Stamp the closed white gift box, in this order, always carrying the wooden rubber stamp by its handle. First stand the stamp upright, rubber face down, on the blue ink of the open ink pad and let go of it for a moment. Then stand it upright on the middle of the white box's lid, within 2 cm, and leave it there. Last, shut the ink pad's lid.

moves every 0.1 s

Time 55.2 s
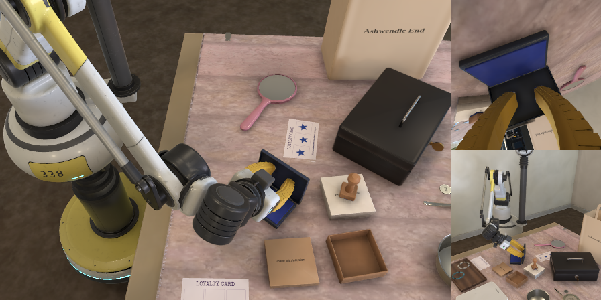C552 R524671363546561565428483567031e431572380

R494489492496501502500
R494482493494502502500
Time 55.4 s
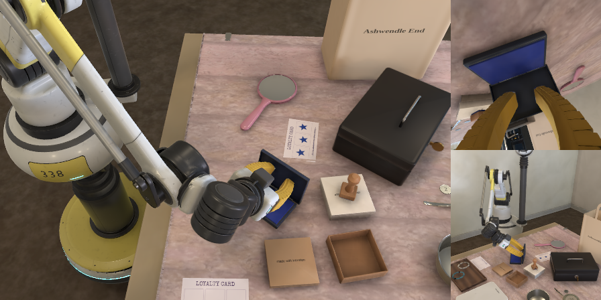C552 R523669361545563563428483568031e429570381

R496476496492503503500
R500473500490503504500
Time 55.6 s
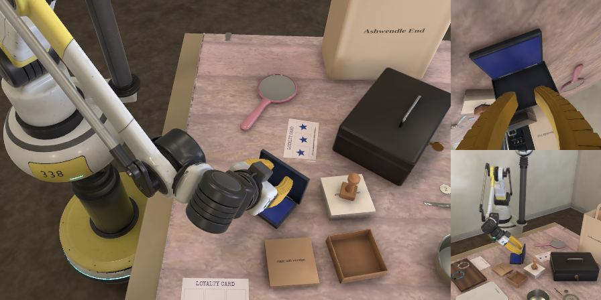C552 R522664360545567559430486570031e426565385

R504474504489503505500
R509482510488503505500
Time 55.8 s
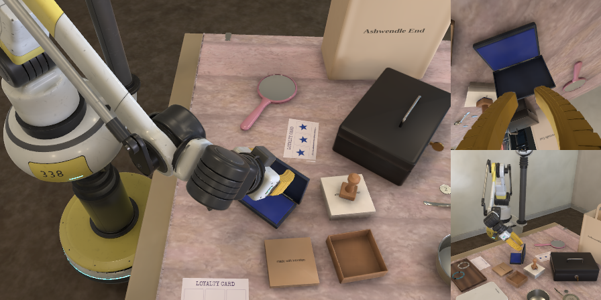C552 R523659361544573552432489572031e423561390

R514491516487504505500
R517499519487504505500
